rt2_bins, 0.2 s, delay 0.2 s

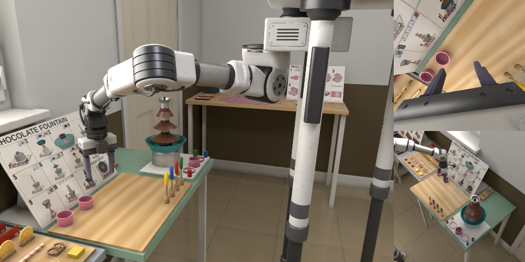R 744 96 127, 0 -1 -100, -60 -80 1, 65. Base. Camera 176 947 562, 26 -92 -29, -96 -27 0

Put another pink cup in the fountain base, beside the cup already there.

0 136 137 109 128 129 125 103 128 128 128
